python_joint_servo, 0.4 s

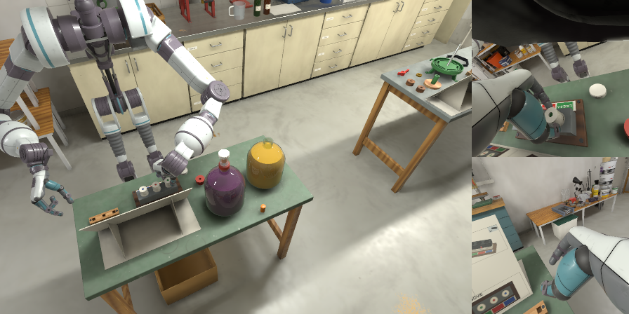R joints -9 47 -2 127 11 -51 96, 543 -346 164, 46 47 -75, 72 -70 0, 24, tips 21 27 153, 22 89 155, 8 54 93. L joints 59 31 -65 88 91 -98 -103, 541 85 95, 0 0 -100, 90 43 0, 21, tips 23 -28 153, 23 -84 154, 9 -55 79. Torso joints 549. Base. Camera 1442 -16 1185, -60 31 -74, 45 89 1
right.servo_j([-0.152, 0.818, -0.029, 2.213, 0.199, -0.883, 1.669])
right.gripper.move(0.024)
right.move_thumb(0.021, 0.027, 0.153)
right.move_index(0.022, 0.089, 0.155)
right.move_middle(0.008, 0.054, 0.093)
left.servo_j([1.031, 0.545, -1.132, 1.542, 1.588, -1.712, -1.790])
left.gripper.move(0.021)
left.move_thumb(0.023, -0.028, 0.153)
left.move_index(0.023, -0.084, 0.154)
left.move_middle(0.009, -0.055, 0.079)
torso.move(0.549)
base.move(0.000, 0.000, 0.000)

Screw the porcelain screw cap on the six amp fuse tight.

right.servo_j([-0.151, 0.818, -0.030, 2.210, 0.199, -0.882, 1.668])
left.servo_j([0.932, 0.635, -1.032, 1.642, 1.566, -1.456, -1.404])
left.gripper.move(0.022)
left.move_thumb(0.021, -0.028, 0.153)
left.move_index(0.022, -0.087, 0.154)
left.move_middle(0.009, -0.053, 0.090)
